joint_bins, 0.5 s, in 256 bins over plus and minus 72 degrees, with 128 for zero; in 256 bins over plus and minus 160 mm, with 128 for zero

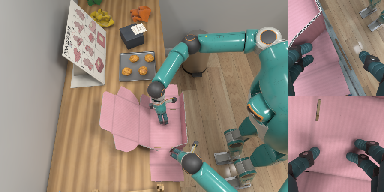R joints 90 41 -66 76 86 -94 -42, 540 -112 18, -11 0 -99, -9 100 0, 52, tips 0 -37 145, 12 39 146, -12 25 144. L joints 78 61 -57 100 98 -76 16, 478 129 41, -7 -38 -92, -80 57 -18, 80, tips 0 49 146, 12 -48 146, -12 -48 146. Torso joints 447. Base. Camera 653 468 1115, -3 -54 -84, -99 15 -5

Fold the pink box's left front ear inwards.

128 128 128 128 128 128 128 126 128 126 128 128 128 128 128 139 129 131 119 127 132 122 130 139 163 128 128 128 128 128 128 128 128 128 128 128 128 128
